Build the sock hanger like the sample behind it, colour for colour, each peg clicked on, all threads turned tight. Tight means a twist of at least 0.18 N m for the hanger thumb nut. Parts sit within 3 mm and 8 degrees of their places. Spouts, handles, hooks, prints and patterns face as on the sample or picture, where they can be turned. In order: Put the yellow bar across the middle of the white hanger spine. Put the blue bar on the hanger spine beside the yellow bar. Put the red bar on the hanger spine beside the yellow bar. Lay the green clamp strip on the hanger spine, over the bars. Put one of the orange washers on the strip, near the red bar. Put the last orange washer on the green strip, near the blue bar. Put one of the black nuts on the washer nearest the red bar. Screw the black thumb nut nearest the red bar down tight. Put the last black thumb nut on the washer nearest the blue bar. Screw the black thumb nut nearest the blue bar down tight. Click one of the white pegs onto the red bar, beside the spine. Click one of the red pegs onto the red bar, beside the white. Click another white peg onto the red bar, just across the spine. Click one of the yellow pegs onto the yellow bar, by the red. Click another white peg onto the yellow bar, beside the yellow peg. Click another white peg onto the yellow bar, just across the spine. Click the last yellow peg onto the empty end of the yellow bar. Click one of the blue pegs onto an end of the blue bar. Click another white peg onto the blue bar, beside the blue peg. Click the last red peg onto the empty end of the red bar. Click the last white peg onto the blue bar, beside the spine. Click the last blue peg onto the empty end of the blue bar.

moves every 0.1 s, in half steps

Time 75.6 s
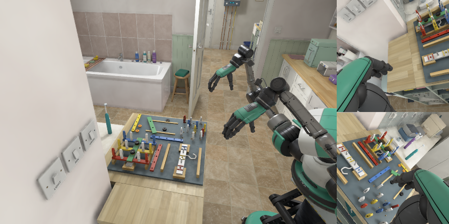C532 R572622497501600501401501484096t515488623i521606624m504606625r487607622l472604602e633646520 L569625406500600500599500516096t515512623i521394624m504394625r487393622l472396602e629614342

hold
R503490500 L503490500
R506474501e504478499 L506474501e497488502
R508460501500500503500e510464503 L507460500500500503500e497474502
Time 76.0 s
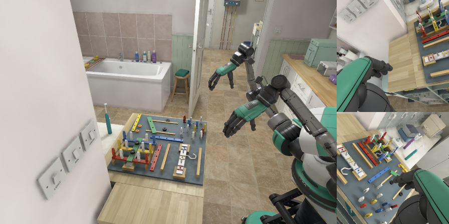C532 R572618497500600500401500484096t515488623i521606624m504606625r487607622l472604602e633644519 L569621406500600500599500516096t515512623i521394624m504394625r487393622l472396602e629613342

R504460499e510462503 L506460501e498468501
R499480498500500500500e501476502 L499482498500500500500e494482502
R492498499500500497500e497492500 L492500499500500497500e491498502
R490506500 L489508498
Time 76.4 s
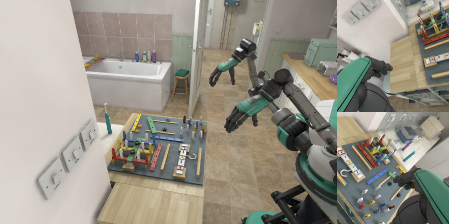C532 R573614497500600500401500484096t515488623i521606624m504606625r487607622l472604602e635638520 L570618406499600500599501516096t515512623i521394624m504394625r487393622l472396602e628609342

hold
hold
hold
B500499500
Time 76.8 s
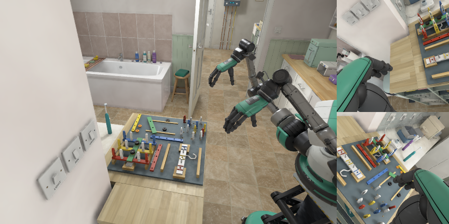C532 R572615497500600501401501484096t515488623i521606624m504606625r487607622l472604602e634638519 L569618406500600500599500516096t515512623i521394624m504394625r487393622l472396602e628610343

R500500500 B504493499
B511484497
B518473495
B523463494
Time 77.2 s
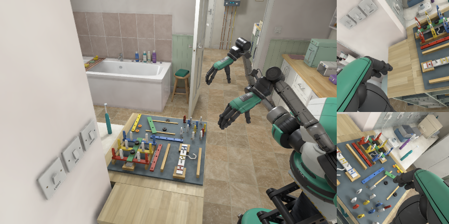C532 R567614504500600501401500485096t515488623i521606624m504606625r487607622l472604602e630638525 L563618414499600500599501515096t515512623i521394624m504394625r487393622l472396602e622609349

B528456493
B532450492
B534447491
B535445491
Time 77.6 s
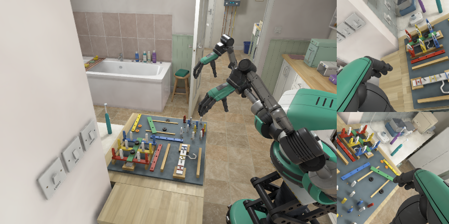C532 R552615528500600501401501487096t515488623i521606624m504606625r487607622l472604602e616638545 L546618437499600500599501513096t515512623i521394624m504394625r487393622l472396602e605610369

B535446491
B533448491
B529453492
B525460493
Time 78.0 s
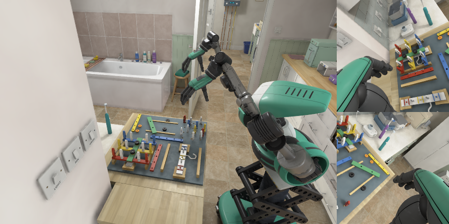C532 R539616549501600500401501489096t515488623i521606624m504606625r487607622l472604602e603638567 L531618459500600500599500511096t515512623i521394624m504394625r487393622l472396602e587610391

L506496495 B521469495
B515478496
B508488498
hold
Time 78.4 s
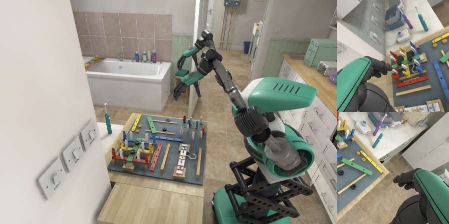C532 R532616560501600500400501491096t515488623i521606624m504606625r487607622l472604602e596638577 L523618470500600500600500510096t515512623i521394624m504394625r487393622l472396602e578609401

hold
hold
hold
hold
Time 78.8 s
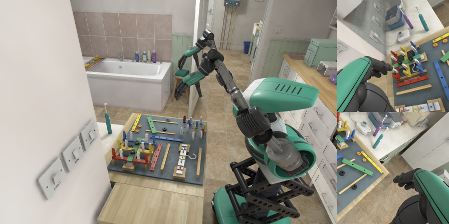C532 R533615558500600501400500491096t515488623i521606624m504606625r487607622l472604602e597638577 L524618468499600500600501510096t515512623i521394624m504394625r487393622l472396602e578609401

hold
hold
hold
hold
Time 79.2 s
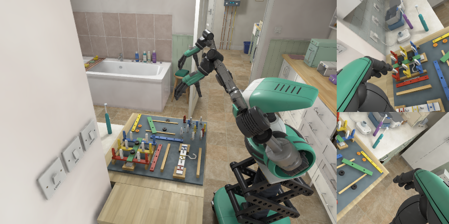C532 R533615559500600501400501491096t515488623i521606624m504606625r487607622l472604602e596638577 L524618469499600500600501510096t515512623i521394624m504394625r487393622l472396602e578609401

hold
E509503
E532511
E564521
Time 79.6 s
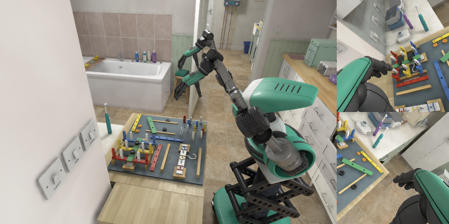C532 R533615559501600501400501491096t515488623i521606624m504606625r487607622l472604602e596638577 L524618469500600500600500510096t515512623i521394624m504394625r487393622l472396602e578609401

E588529
E594530
E577525
hold
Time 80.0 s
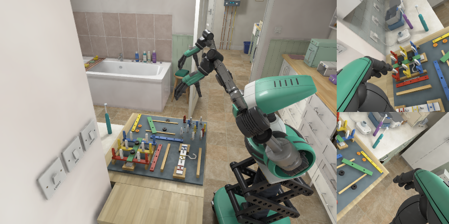C532 R533615559500600501400501491096t515488623i521606624m504606625r487607622l472604602e596638577 L524618469500600500600500510096t515512623i521394624m504394625r487393622l472396602e578609401

hold
hold
hold
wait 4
Ri501500500r500495501
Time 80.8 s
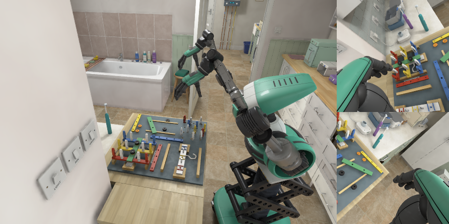C532 R533615559500600501400501491096t515488623i521606624m504606625r487607622l472604602e596638577 L524618469500600500600500510096t515512623i521394624m504394625r487393622l472396602e578609401

Rm501500500r500472499l501485506
Ri502500500m502500500r501440477l505454502
Rr502442452l507437477
Rr505467448l506453454
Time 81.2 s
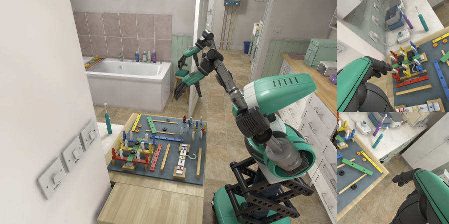C532 R533615559500600501400501491096t515488623i523605624m506606625r488548599l474557603e596638577 L524618469500600500600500510096t515512623i521394624m504394625r487393622l472396602e578609401

Rr503492468l504482457
Rr500499492l500499479
Rr500500497l501500495
R496504499t500504501i501493501m500496500l501500498 L502500491
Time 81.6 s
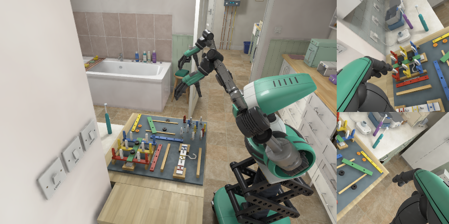C532 R533615559500600501400501491096t515488623i523606624m506606625r490540569l478538562e596638577 L524618469500600500600500510096t515512623i521394624m504394625r487393622l472396602e578609401

R483516496500502500500t500510501i501487501m500490500 L503500472
R465532492t500511501i500486501m500488500r500500499 L506498449
R445548487500504500500t500513500i500488500m500488500 L509498428e509500430
R432560484500504500500t500512500i500489500m500488500 L511500415e523496418
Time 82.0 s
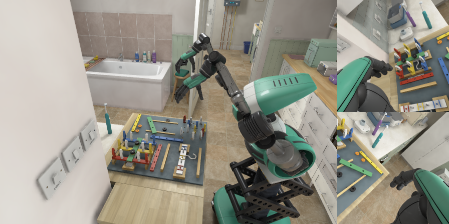C532 R528620558501600500400501492080t515498624i524591626m506596625r490540567l479539560e596641578 L525618462499600500600501509096t515512623i521394624m504394625r487393622l472396602e579610391

R426564484500506502500t500513500i500489500m500488500 L514498408e524502416
R424568484500506502500t500513500i500489500m501488500 L514498408e521512420
R424568484500506502500t500512500i500488500m501488500 L512498410
R424570484500506500500t500510500i500495500m500488500 L512500410
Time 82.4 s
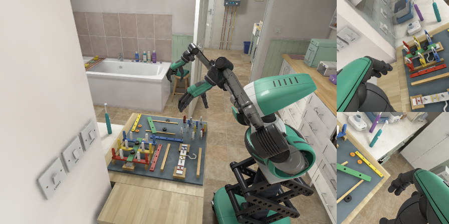C532 R512634555501600501400501496050t515514624i524578626m506581625r490540567l479539560e592644577 L528618442499600500600501509096t515512623i521394624m504394625r487393622l472396602e584612374

R424568484t500508500i500495500m500495500 L512498408
R422570485500506502500t500502500m500496500 L512500408
R422568485t500499500i500499500m500499500 L512500410
R424568484499506502500t500506499i499495499m500494499r500500499l500501499e469502483 L512498410
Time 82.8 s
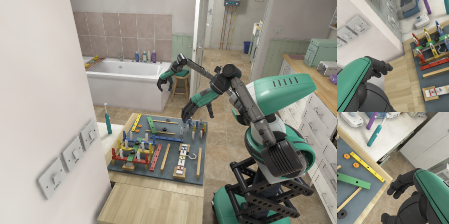C532 R495650551501600501400501500035t515522624i524571626m506572625r490540567l479539560e586646574 L530618423499600500600500510096t515512623i521394624m504394625r487393622l472396602e589617360

R424570484499506502500t500501500i500499500m500499500e464500480 L512498408
R424568484500506502500t500505499i500497499m500497499 L514500408
R422568485500506502500t500499500i500502500m500502500 L514500408
R422568485500506502500l500500501 L512500410
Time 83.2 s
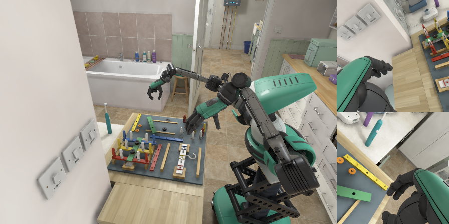C532 R476666547501600500400501504028t515525624i524568625m506569625r490540566l479540559e577647569 L533618400500600500600500510096t515512623i521394624m504394625r487393622l472396602e596623349

R422570485500506502500 L512498410e538524462
R422570485500506502500 L512498410e541522465
R424568484500506502500 L512498410
R426568484500506502500 L512500410500500500500
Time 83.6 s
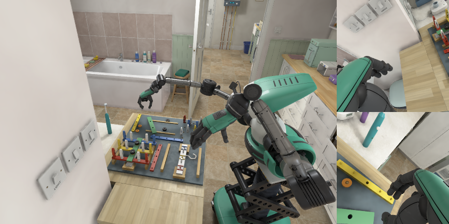C532 R462680544501600500400501508032t515524624i523570625m506571625r490540566l479540560e566650559 L535618383500600500600500510096t515512623i521394624m504394625r487393622l472396602e604629341

R428564485 L512500410
R441558488500504502500 L511500419
R463546493 L509500438
R481530497 L509498461
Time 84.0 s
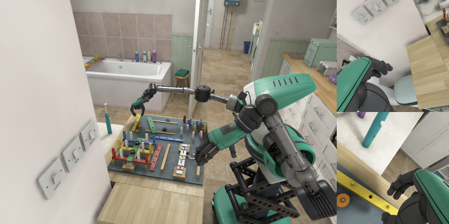C532 R448693541501600500401501510032t515524624i523570625m506571625r490540566l479540560e556654545 L537618365500600500600500510096t515512623i521394624m504394625r487393622l472396602e609633337

R494514500500502502500 L506498484
L501498498
hold
hold
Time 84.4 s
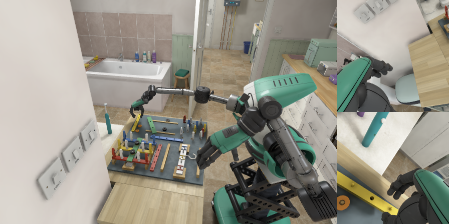C532 R447696541500600500401500511032t515524624i523570625m506571625r490540566l479540560e556655544 L538618362500600500600500510096t515512623i521394624m504394625r487393622l472396602e610634336

hold
hold
R500496500
hold
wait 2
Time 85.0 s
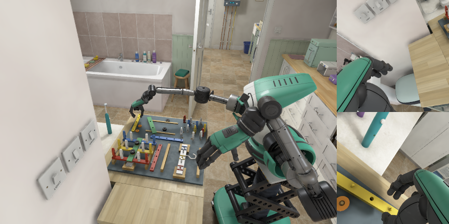C532 R447696541500600500401500511032t515524624i523570625m506571625r490540566l479540560e555655544 L538618362500600500600500510096t515512623i521394624m504394625r487393622l472396602e610634336

R500512502
R499524504t500502500i500498500m500498500
R501530504t500504500i500496500m500496500
R500528500m500496500
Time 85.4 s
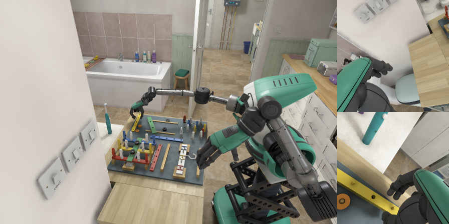C532 R447700542500600500401500511028t515525624i523569625m506569625r490540566l479540560e556657545 L538618362500600500600500510096t515512623i521394624m504394625r487393622l472396602e610634336

R500516500t500503500i500496500m500496500
Rt500503500i500496500m500496500
Ri500496500m500496500
Rt500503500i500496500m500496500
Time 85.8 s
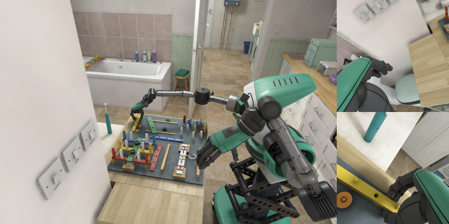C532 R447702542500600500401500511020t515529624i523564625m506564625r490540566l479540560e556658545 L538618362500600500600500510096t515512623i521394624m504394625r487393622l472396602e610634336

Rt500503500i500496500m500496500
R500500500t500498500i500498500m500495500
Rt500509498i500496499m500497499l500500499
Rt502520494i499492497m499493496r500500497l500500497
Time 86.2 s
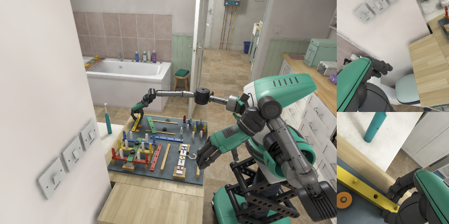C532 R447702542500600500401500511018t515528624i523561625m507561626r490540566l479540560e556658545 L538618362500600500600500510096t515512623i521394624m504394625r487393622l472396602e610634336

Rt503529489i498488495m499490494
Rm499489494r500500497l501500497
R500502500i498487495m499487494r500500497l501501498
Rl501501498
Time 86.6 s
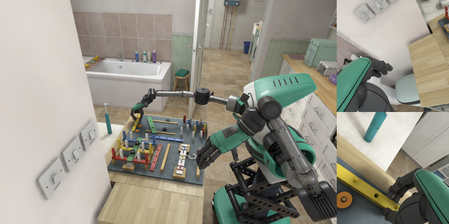C532 R447703542500600500401500511014t515532624i523561625m506561625r491540561l479540556e556658545 L538618362500600500600500510096t515512623i521394624m504394625r487393622l472396602e610634336

Rr500500497l500500498
hold
Ri498486495r500500497l500500498
hold
R502490500
R502470500r499501499l500501498e502480501
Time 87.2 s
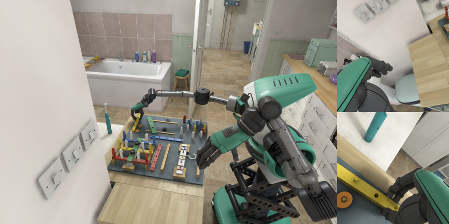C532 R447703542500600500401500511014t515532624i523561625m505561625r491540558l479540553e556658545 L538618362500600500600500510096t515512623i521394624m504394625r487393622l472396602e610634336

R503444495500496502500
R511420485500492500500
R523412467500486500500t502526490r500501499l500501499
R533418450500478500500
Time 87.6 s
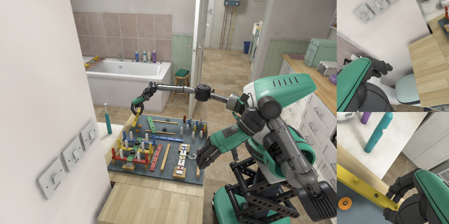C532 R449688538499600501400499506014t515532624i523561625m505561625r490541557l478541551e557651546 L538618362500600500600500510096t515512623i521394624m504394625r487393622l472396602e610634336

R544432437500470500500
R551448425500466500500r500502499
R558462417500462500500e520490530
R559476413500460498500e520490524
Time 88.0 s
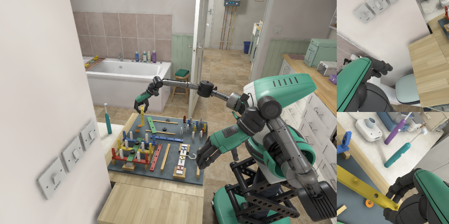C532 R458677525499600501401499485014t515532624i523561625m505561625r490542556l478542551e562648553 L538618362500600500600500510096t515512623i521394624m504394625r487393622l472396602e610634336

R560484411500460498500
R560492411500460498500
R560498411500460498500
R560500411498460499500
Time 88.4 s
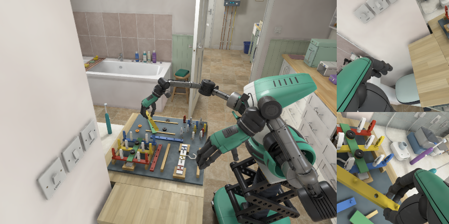C532 R472674504499600501411500454014t515532624i523561625m505561625r490543556l478542551e564648556 L538618362500600500600500510096t515512623i521394624m504394625r487393622l472396602e610634336

R561500408498460499500
R561500408500458498500e494496491
R561500408500458498500
R560498411500460500500
